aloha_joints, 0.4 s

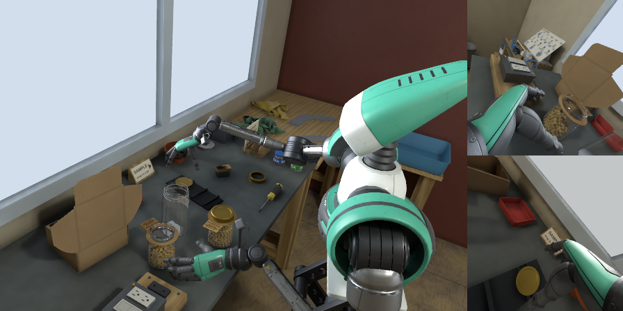R joints 48 42 -28 69 53 -64 -6, 633 -365 100, 1 0 -100, 98 19 1, 96, tips 15 -12 123, 24 106 124, 6 106 125, -10 40 66, -21 39 59. L joints -8 13 -35 120 -53 -56 136, 468 71 90, 80 -46 -38, -50 -87 1, 96, tips 15 12 123, 21 -106 124, 4 -106 125, -13 -107 122, -28 -104 102. Torso joints 317. Base. Camera 232 819 862, 15 -86 -49, -97 -23 11
[-0.134, 0.229, -0.606, 2.097, -0.917, -0.976, 2.366, 1.00, 0.015, 0.012, 0.123, 0.021, -0.106, 0.124, 0.004, -0.106, 0.125, -0.013, -0.107, 0.122, -0.028, -0.104, 0.102, 0.846, 0.731, -0.485, 1.207, 0.931, -1.117, -0.111, 1.00, 0.015, -0.012, 0.123, 0.024, 0.106, 0.124, 0.006, 0.106, 0.125, -0.010, 0.040, 0.066, -0.021, 0.039, 0.059, 0.317, 0.000, 0.000, 0.000]

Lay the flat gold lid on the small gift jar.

[-0.134, 0.228, -0.606, 2.096, -0.917, -0.976, 2.366, 1.00, 0.015, 0.012, 0.123, 0.021, -0.106, 0.124, 0.004, -0.106, 0.125, -0.013, -0.107, 0.122, -0.028, -0.104, 0.102, 0.788, 0.723, -0.487, 1.201, 0.902, -1.055, -0.083, 0.89, 0.015, -0.002, 0.125, 0.024, 0.096, 0.126, 0.006, 0.099, 0.125, -0.010, 0.040, 0.066, -0.021, 0.039, 0.060, 0.317, 0.000, 0.000, 0.000]
